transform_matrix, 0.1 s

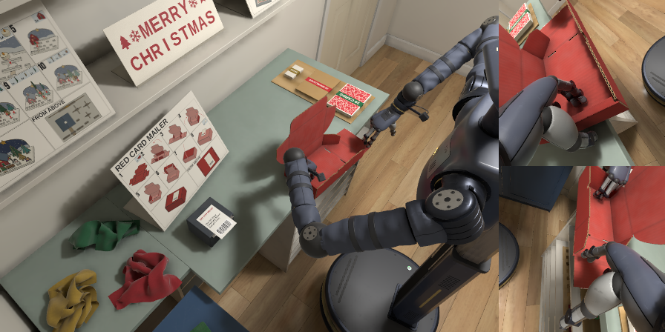R 286 -297 926, -7 -8 -99, 64 76 -11, 96, tips 16 -12 123, 24 106 124, 6 106 125, -10 40 66, -21 39 60. L 475 15 881, 4 14 -99, 20 97 15, 49, tips 15 -15 125, 23 -78 125, 6 -80 125, -10 -41 66, -22 -39 60. Base. Camera 269 816 2033, 29 -53 -79, -88 -48 0
right matrix: -0.768 0.637 -0.066 0.286 0.640 0.764 -0.083 -0.297 -0.003 -0.106 -0.994 0.926; gripper: 0.096; thumb: 0.016 -0.012 0.123; index: 0.024 0.106 0.124; middle: 0.006 0.106 0.125; ring: -0.010 0.040 0.066; little: -0.021 0.039 0.060
left matrix: -0.978 0.205 0.041 0.475 0.209 0.967 0.144 0.015 -0.010 0.149 -0.989 0.881; gripper: 0.049; thumb: 0.015 -0.015 0.125; index: 0.023 -0.078 0.125; middle: 0.006 -0.080 0.125; ring: -0.010 -0.041 0.066; little: -0.022 -0.039 0.060
base: 0.000 0.000 0.000

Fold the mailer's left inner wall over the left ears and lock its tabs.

right matrix: -0.768 0.637 -0.067 0.288 0.640 0.764 -0.082 -0.297 -0.001 -0.106 -0.994 0.926; ring: -0.010 0.041 0.066
left matrix: -0.979 0.203 0.033 0.475 0.205 0.967 0.152 0.017 -0.001 0.155 -0.988 0.873; gripper: 0.060; index: 0.024 -0.092 0.126; middle: 0.007 -0.085 0.127; ring: -0.010 -0.039 0.067; little: -0.021 -0.039 0.061
